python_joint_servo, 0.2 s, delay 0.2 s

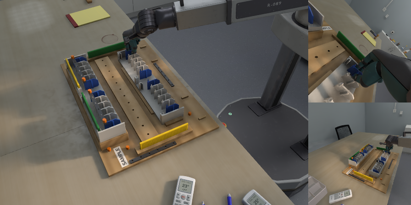R joints 24 80 155 -38 -63 70, 649 -375 67, -1 -6 -100, 14 -99 5, 10, tips 15 35 122, 23 60 122, 6 60 123, -8 30 71, -18 31 63. Torso joints 621. Base. Camera 1000 550 774, -31 -62 -73, -89 46 -1
arm.servo_j([0.421, 1.396, 0.155, -0.671, -1.092, 1.224])
arm.gripper.move(0.010)
arm.move_thumb(0.015, 0.035, 0.122)
arm.move_index(0.023, 0.060, 0.122)
arm.move_middle(0.006, 0.060, 0.123)
arm.move_ring(-0.008, 0.030, 0.071)
arm.move_little(-0.018, 0.031, 0.063)
torso.move(0.621)
base.move(0.000, 0.000, 0.000)

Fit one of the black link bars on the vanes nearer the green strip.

arm.servo_j([0.422, 1.408, 0.153, -0.667, -1.101, 1.215])
arm.move_thumb(0.016, 0.035, 0.122)
arm.move_index(0.024, 0.060, 0.122)
arm.move_ring(-0.008, 0.031, 0.075)
arm.move_little(-0.018, 0.033, 0.068)
